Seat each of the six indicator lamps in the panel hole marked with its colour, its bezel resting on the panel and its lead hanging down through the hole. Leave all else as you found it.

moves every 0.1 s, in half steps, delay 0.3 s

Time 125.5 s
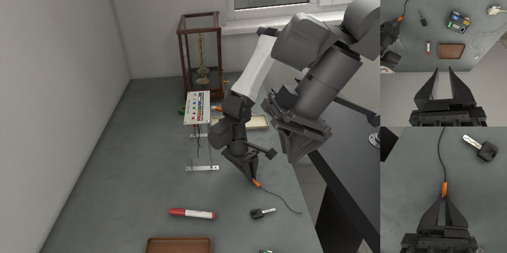C536 R532664399514597482414503449012 L537592344456590498508501400024

R501506502502500499497
R502504504502500499497
R503498501501498502505
R506490499
R506470495499494507500
R504444489494486516500
R499422487491480524500
R491410491491476528500
R482400495492474532500
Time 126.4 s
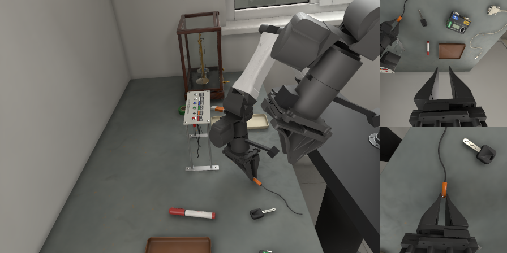C536 R533661398511598482415500447012 L537592344456590498508501400024

R473394499493474534500
R466392502495474533500
R464392507497474532500
R462392513498476534500
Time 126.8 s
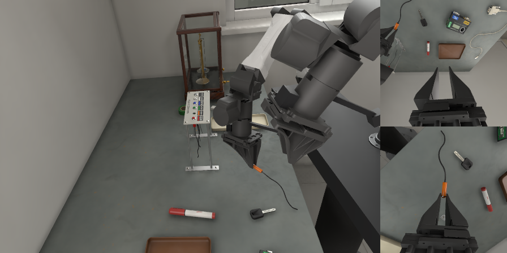C536 R530644397496597476426481435012 L537592344456590498508501400024

R458392519498476536500
R455392522500476535500
R454396525501478537500
R455402527503478536500
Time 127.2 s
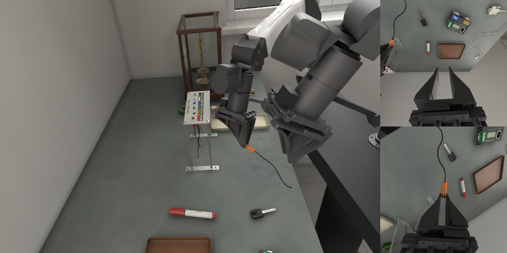C536 R523623398479594472443465425012 L537592344456590498508501400024

R458404528504480538500
R457408532506480537500
R459414536507482536500
R461418540510482537500
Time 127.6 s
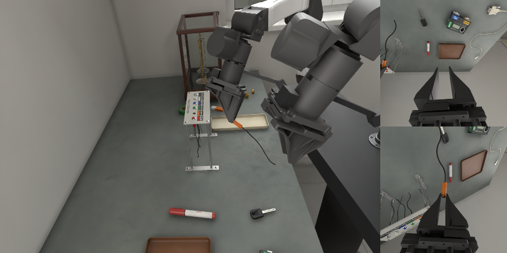C536 R514604402462587468465455418012 L537592344456590498508501400024

R462420541511484539500
R462424541511484539500
R462428541513486538500
R462436541513488538500
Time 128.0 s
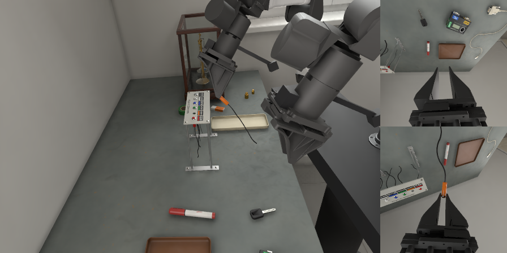C536 R507588409446577467486453413012 L537592344456590498508501400024

R462442541515490539500
R462450541515490539500
R465458540516492536500
R469468534515494533500
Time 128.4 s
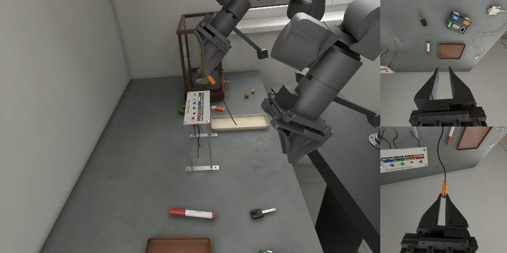C536 R500575417431565467505459409012 L537592344456590498508501400024

R473478528513496529500
R476484524512496523500
R479488521512498521500
R480492518511500519500
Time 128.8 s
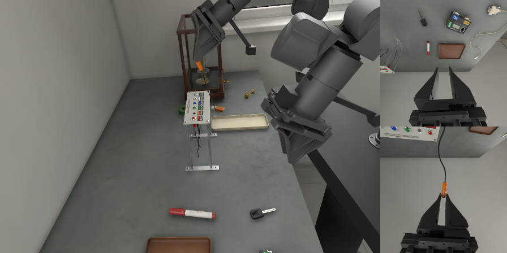C536 R493568423420551469518471406012 L537592344456590498508501400024

R481496515511500519500
R482500513511500519500
R483504510510500517500
R484504507507500516500
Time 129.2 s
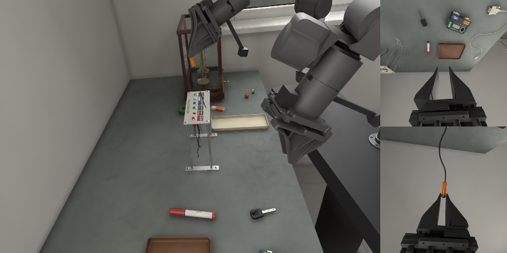C536 R489567427414542471522481405012 L537592344456590498508501400024

R487502506506500513500
hold
R496500502
R498498501501500502500
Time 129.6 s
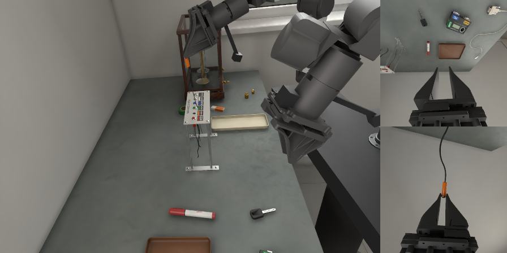C536 R486568428410534473524489404012 L537592344456590498508501400024

hold
hold
hold
hold
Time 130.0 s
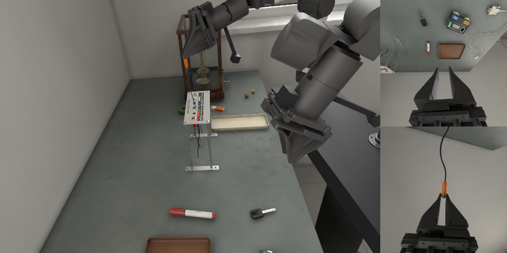C536 R486568429409533473525490404012 L537592344456590498508501400024

hold
R496506502
R492514501
R491520500500500500500
R493522499
R496524500
R498524505
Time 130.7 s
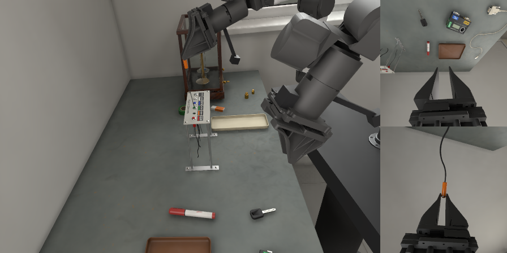C536 R485569429409533474525490404012 L537592344456590498508501400024

R501522508
R502518510
R503512507
hold
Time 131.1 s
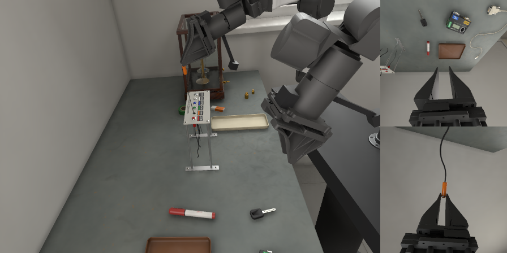C536 R484574429409533474524490404012 L537592344456590498508501400024

hold
hold
R502510499501498502500
R505524498502498504500
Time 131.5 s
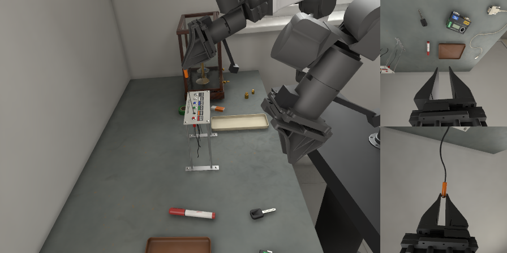C536 R485577430409533474524490404012 L537592344456590498508501400024

R512550488503498503500
R516570477504496505500
R515590480502496505500
R512594492502496505500
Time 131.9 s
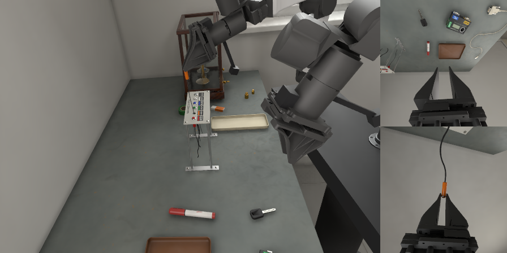C536 R485579430409533473525491404012 L537592344456590498508501400024

R507586506502496505500
R500570515
R499550512503498503500
R498534505
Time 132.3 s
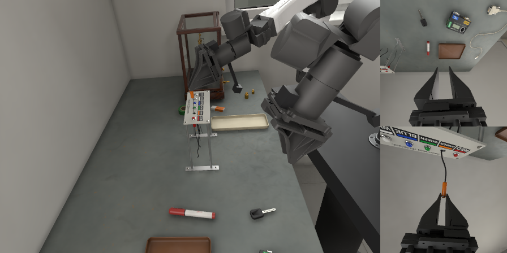C536 R488595427409531472528493404012 L537592344456590498508501400024

R500518500
hold
hold
hold
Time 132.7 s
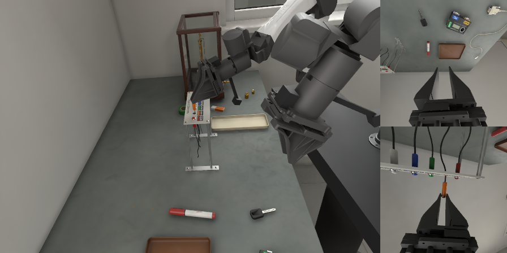C536 R488605429409530471529496404012 L537592344456590498508501400024

R500502500499500503500
R500504500498500505500
R500506500499500507500
R500504500
R498506501500500504500
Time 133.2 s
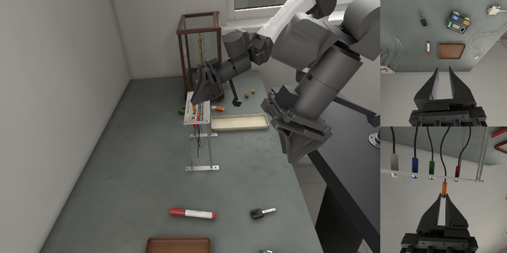C536 R488606429409530471529495404012 L537592344456590498508501400024

R498508501
R500510500
R500510500
R503514501
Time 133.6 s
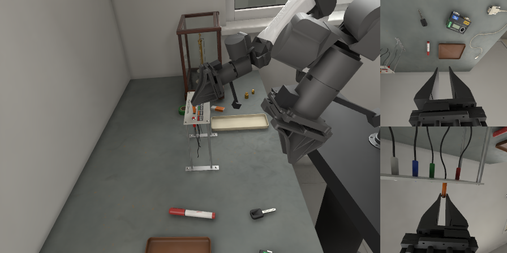C536 R488607429408526471529496404012 L537592344456590498508501400024

R507518501
R503520503
R499524503
R499520503
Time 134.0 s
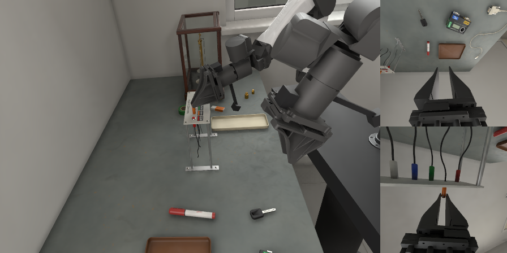C536 R488609429408525471529495404012 L537592344456590498508501400024

hold
hold
R502514499
R502520499
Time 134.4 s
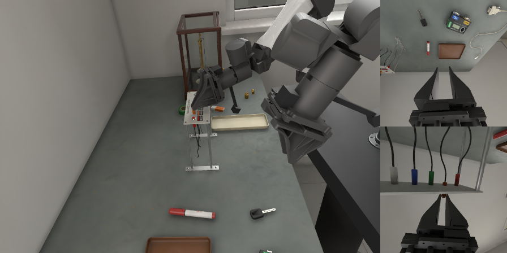C536 R488611429408525471529495404012 L537592344456590498508501400024

R500522500
R500518500
R500512500
R500506500500500500500
